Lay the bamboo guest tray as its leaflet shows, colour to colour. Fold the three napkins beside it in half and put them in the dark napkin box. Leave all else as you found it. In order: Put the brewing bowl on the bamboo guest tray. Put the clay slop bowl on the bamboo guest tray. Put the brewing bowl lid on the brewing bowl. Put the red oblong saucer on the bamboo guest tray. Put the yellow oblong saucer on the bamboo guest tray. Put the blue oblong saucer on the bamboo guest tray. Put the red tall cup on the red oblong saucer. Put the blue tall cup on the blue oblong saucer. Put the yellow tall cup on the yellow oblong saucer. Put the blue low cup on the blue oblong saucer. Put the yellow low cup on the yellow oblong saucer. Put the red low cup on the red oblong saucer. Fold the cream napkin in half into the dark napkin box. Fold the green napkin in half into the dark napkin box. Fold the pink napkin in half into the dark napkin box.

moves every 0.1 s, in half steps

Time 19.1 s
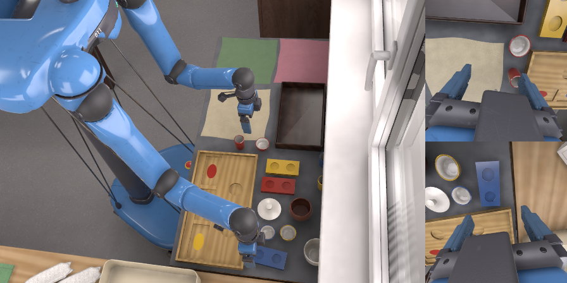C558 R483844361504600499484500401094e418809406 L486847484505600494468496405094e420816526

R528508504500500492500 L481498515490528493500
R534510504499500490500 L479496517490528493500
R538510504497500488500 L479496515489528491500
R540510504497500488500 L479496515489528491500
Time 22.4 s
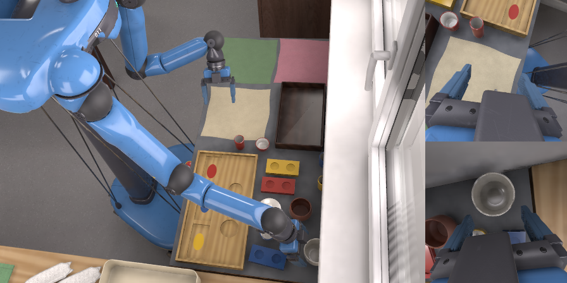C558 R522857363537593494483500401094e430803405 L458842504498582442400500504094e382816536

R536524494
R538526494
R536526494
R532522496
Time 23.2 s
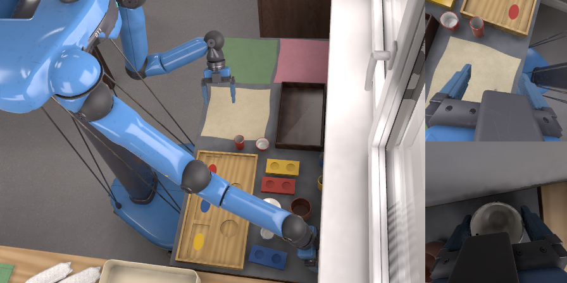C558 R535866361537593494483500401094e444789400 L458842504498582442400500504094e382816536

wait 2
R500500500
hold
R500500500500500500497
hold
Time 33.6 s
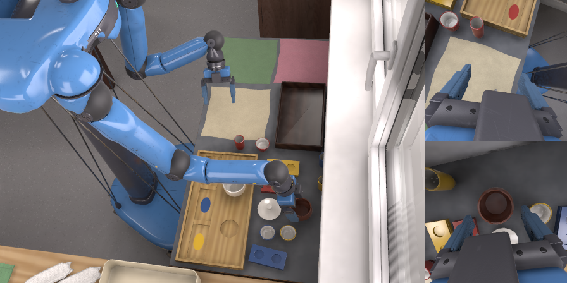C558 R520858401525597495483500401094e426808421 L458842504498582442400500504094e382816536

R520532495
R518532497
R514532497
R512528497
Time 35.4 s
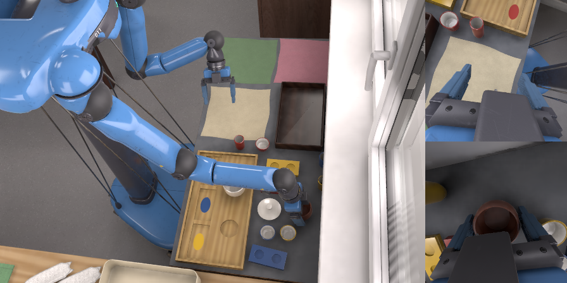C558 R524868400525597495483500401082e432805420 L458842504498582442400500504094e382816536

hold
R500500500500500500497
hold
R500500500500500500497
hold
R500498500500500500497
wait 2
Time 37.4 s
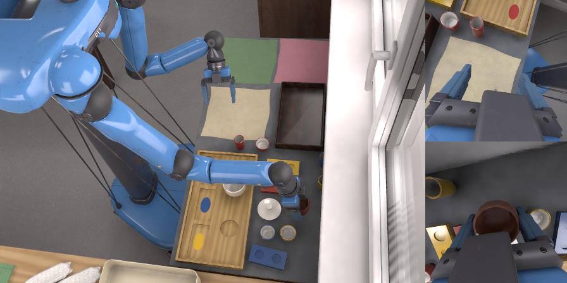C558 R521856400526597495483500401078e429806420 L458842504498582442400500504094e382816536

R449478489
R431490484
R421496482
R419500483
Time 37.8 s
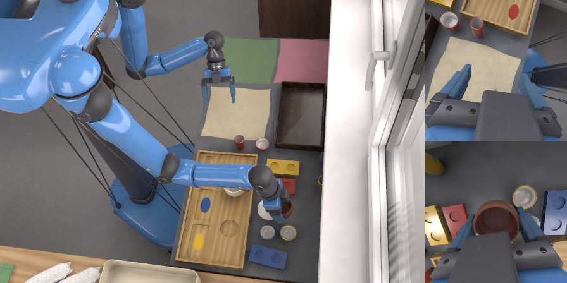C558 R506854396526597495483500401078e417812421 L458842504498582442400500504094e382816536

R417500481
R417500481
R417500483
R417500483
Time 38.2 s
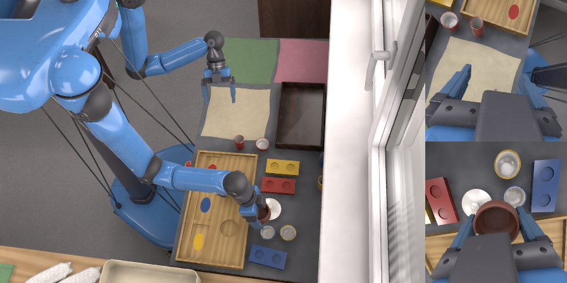C558 R487854392526597496484500401078e402817424 L458842504498582442400500504094e382816536

R417500481
R417500481
R421502482
R433508486
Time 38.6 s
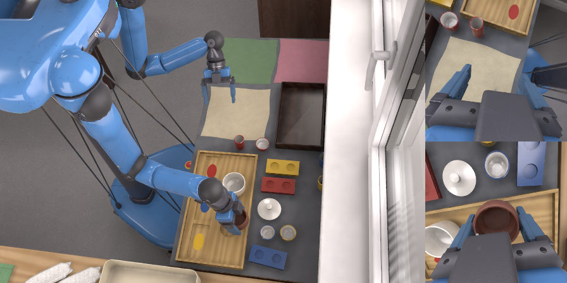C558 R469855389526597496484500401078e388818428 L458842504498582442400500504094e382816536

R447516489
R468528494
R486534499
R494528500
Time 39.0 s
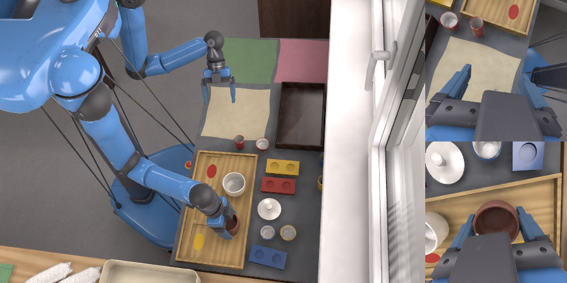C558 R463861388526597496484500401078e382818432 L458842504498582442400500504094e382816536

R496516500
R498506500
hold
hold
R500504500
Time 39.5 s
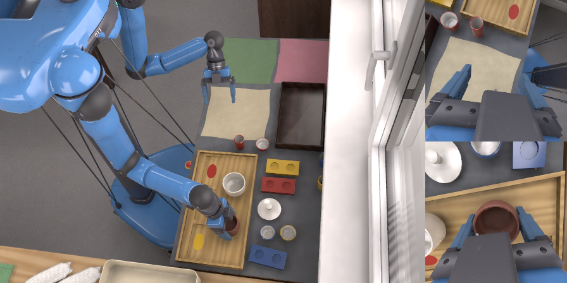C558 R463862388525597495483500401078e381818433 L458842504498582442400500504094e382816536

R500506500
R500508502
R500508502
R500508500
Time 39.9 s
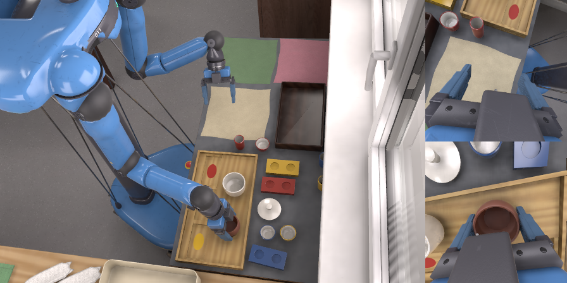C558 R463864388525597495483500401078e381818433 L458842504498582443400500504094e382816536

R500506500
R498504500
R498504500
hold
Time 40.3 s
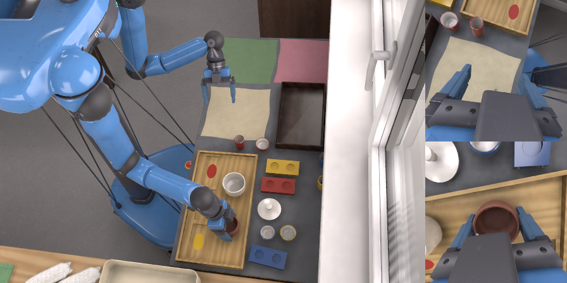C558 R463866388525597495483500401078e381818433 L458842504498582442400500504094e382816536

hold
hold
R500500500500500500517
hold
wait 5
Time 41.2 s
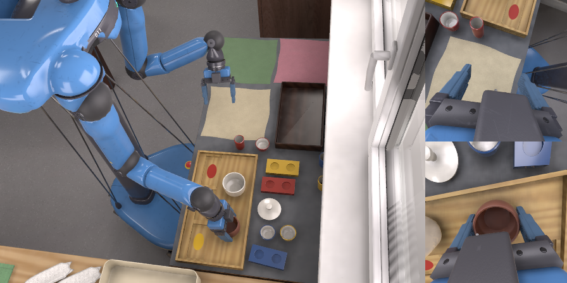C558 R463866388525597495483500401085e381818433 L458842504498582442400500504094e382816536

hold
hold
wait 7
R500494500
R500486500
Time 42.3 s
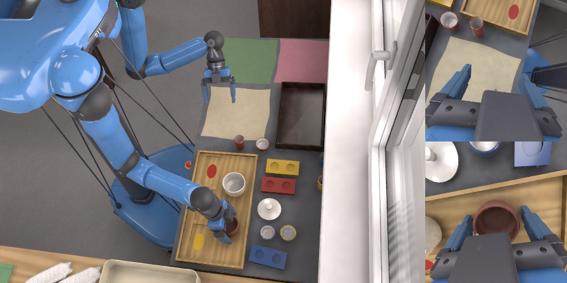C558 R463866388525597495483500401094e381818433 L458842504498582442400500504094e382816536

R498472500
R498462502
R500454502
R504452504500500500497
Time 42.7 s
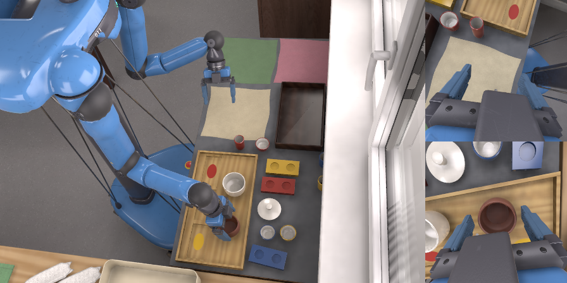C558 R462858388526597495483500401094e381818432 L458842504498582442400500504094e382816536

R519456511502500502500
R535466520
R552482529500500504497
R564494536500500504500
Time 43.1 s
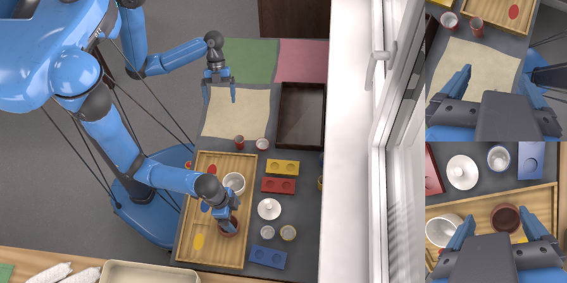C558 R470851392524597496483500401088e388818429 L457842504498582443400500504094e382816536

R572496542500500504497
R572500542502500504500
R566512536502500504497
R558524531
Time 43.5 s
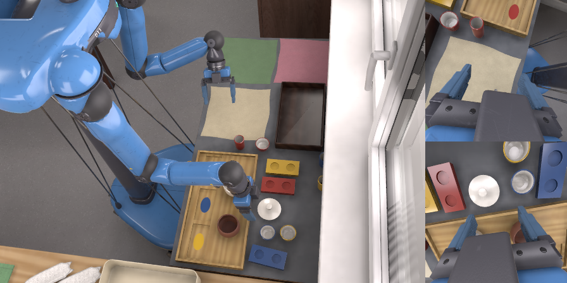C558 R486852401520598496483500401082e400817425 L458842504498582443400500504094e382816536

R545528521500498500497
R533528514
R521520509500500498497
R512512505
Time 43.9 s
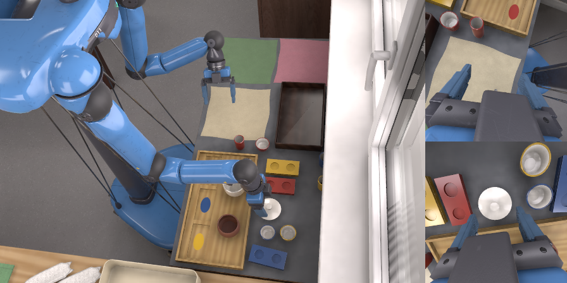C558 R494857404520598496484500401076e406816425 L458842504498582443400500504094e382816536

R506504502500500500497
hold
R500500500500500500497
hold
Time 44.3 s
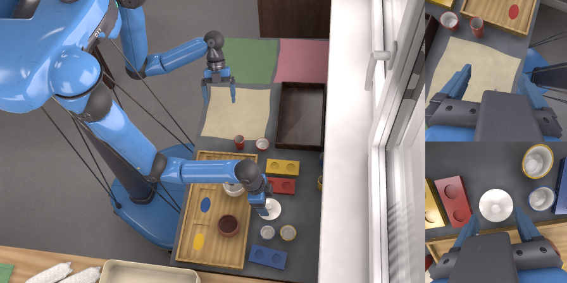C558 R494858405520598496484500401070e406816425 L458842504498582442400500504094e382816536

R498498500500500498497
hold
R500500500500500500497
hold
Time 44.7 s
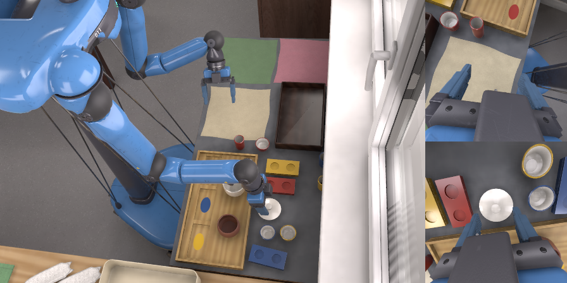C558 R494858405521598496483500401064e406816425 L458842504498582442400500504094e382816536

R500500500500500500497
hold
R500500500500500500497
hold
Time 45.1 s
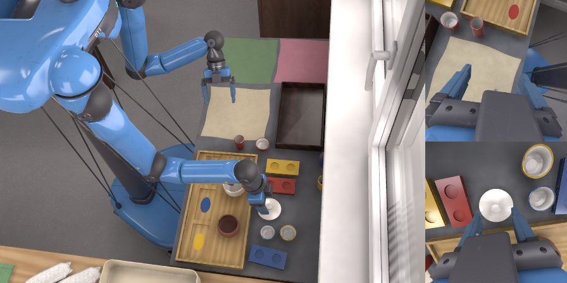C558 R494858405521598496483500401058e406816425 L458842504498582442400500504094e382816536

R500498500500500500497
hold
R500500500500500500497
hold
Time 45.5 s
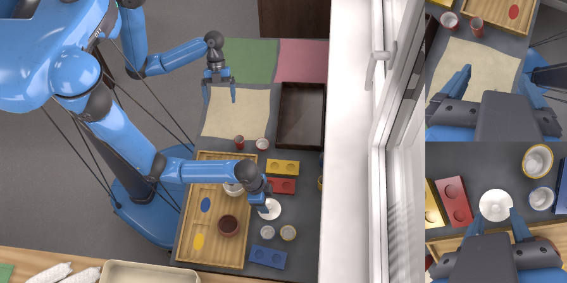C558 R494858405521598496483500401052e406816425 L458842504498582442400500504094e382816536

R500500500500500500497
hold
R500500500500500500497
R500502500
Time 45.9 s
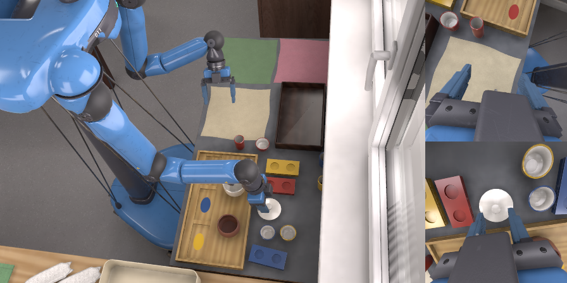C558 R494858405520598496483500401046e406816425 L458842504498582442400500504094e382816536

R502508500500500500497
R506516498
R508522498
R508524498
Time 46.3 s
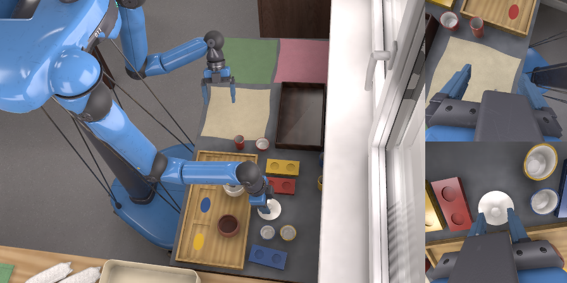C558 R495862404520598496484500401043e407816425 L458842504498582442400500504094e382816536

R508524500500500500497
R508520500
R504512500
R502506500
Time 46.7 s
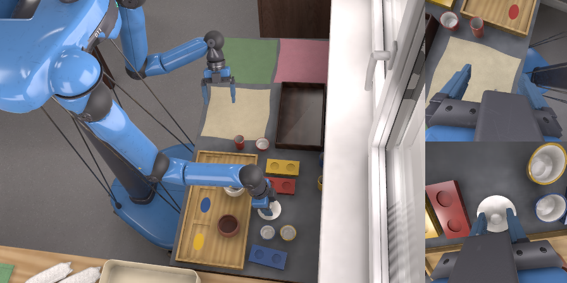C558 R497866404520598496483500401040e408815425 L458842504498582442400500504094e382816536

R500502500
hold
hold
R500500500500500500497
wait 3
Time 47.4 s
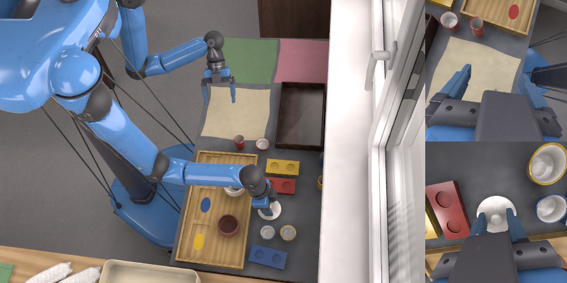C558 R497866404520598496484500401039e408815425 L458842504498582442400500504094e382816536

R498498500500500500497
R498498500500500500497
R500500500500500500497
R500500500500500500497
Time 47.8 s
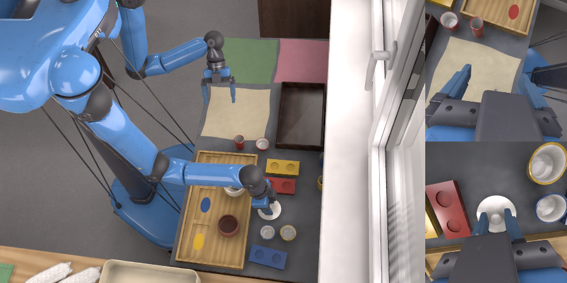C558 R497866404520598496484500401033e408815425 L458842504498582442400500504094e382816536

R500500500500500500497
R500500500500500500497
R500500500500500500497
R500498500500500500497
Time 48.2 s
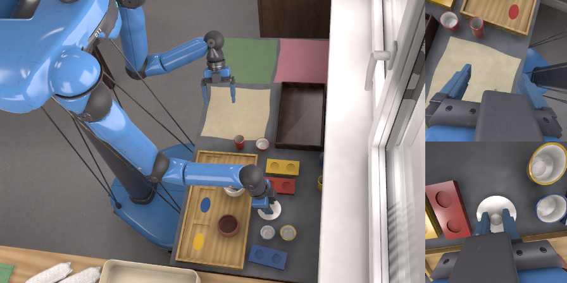C558 R497866404520598496484500401027e408815425 L458842504498582442400500504094e382816536

R500498500500500500497
R500500500500500500497
R500500500500500500497
R500500500500500500497
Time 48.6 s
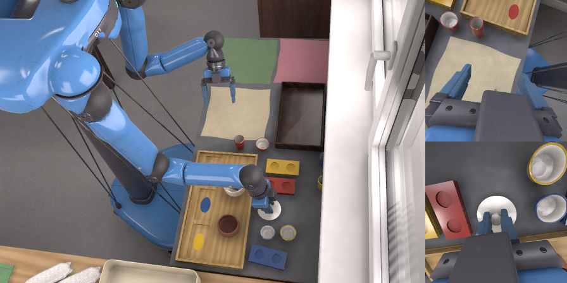C558 R497866404520598496484500401021e408815425 L458842504498582442400500504094e382816536

R500500500500500500497
R500500500500500500497
R500500500500500500497
R500500500500500500497
R500500500500500500497
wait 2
R500492500
R498484500
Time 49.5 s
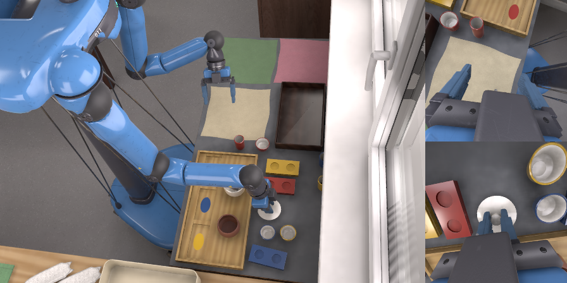C558 R497866404520598497484500401020e408815425 L458842504498582442400500504094e382816536

R498470500
R498456500
R500444502
R496438504
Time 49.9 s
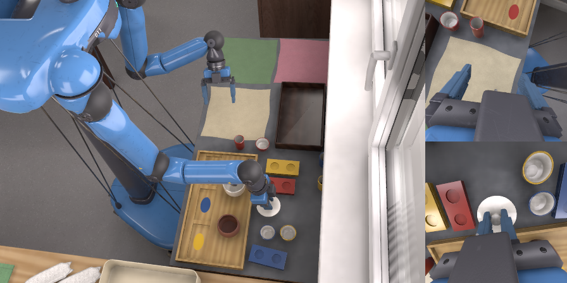C558 R497857404520598497484500401020e409815424 L458842504498582442400500504094e382816536

R486438509
R475444517
R458460530
R440478541
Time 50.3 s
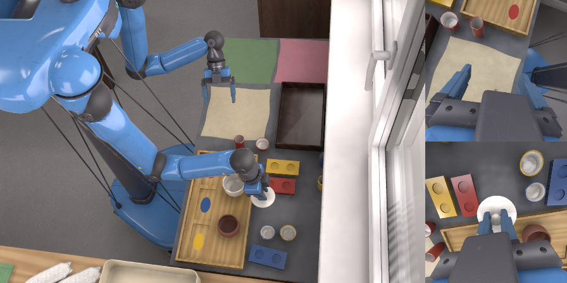C558 R491845408521598496484500401020e406816426 L458842504498582442400500504094e382816536

R431490548
R429496550
R434498546
R444500539
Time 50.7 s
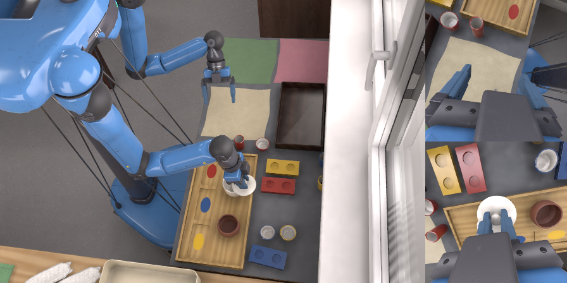C558 R476843419521598496484500401020e391818429 L457842504498582442400500504094e382816536

R456506531
R469512522
R483514513
R490512507
